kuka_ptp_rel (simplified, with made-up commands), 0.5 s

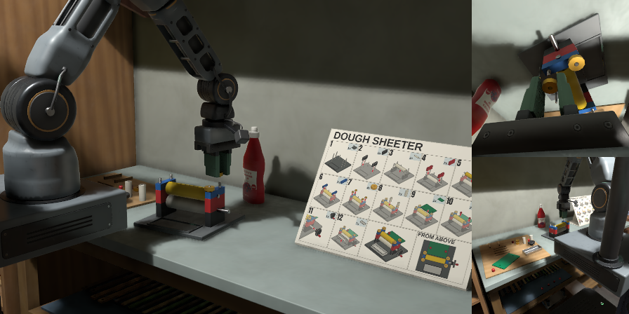R joints 14 27 117 0 36 -99, 452 -95 133, 0 0 -100, -100 9 0, 21. Torso joints 450. Base. Camera -605 -1067 483, 74 64 -22, 66 -75 0

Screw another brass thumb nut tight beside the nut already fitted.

PTP_REL {A1 0.54, A2 2.68, A3 -0.28, A4 0.02, A5 -2.39, A6 -0.55}
GRIP(10.6)
